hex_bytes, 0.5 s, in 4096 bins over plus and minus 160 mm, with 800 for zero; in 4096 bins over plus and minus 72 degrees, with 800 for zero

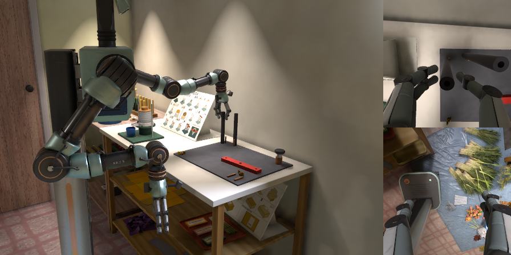R -108 601 997, 2 100 -6, 27 -6 -96, 126, tips 0 -75 146, 12 74 147, -12 74 147. L 183 436 1812, 11 99 8, 58 0 -82, 34, tips 0 26 145, 12 -25 147, -12 -25 147. Base. Camera 1426, 0 27 96, 100 -1 0

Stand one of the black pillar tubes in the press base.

800800800800800800000800800800800800800800800800800800800800800800D9780079080980086B7FA80087F7FB800800800
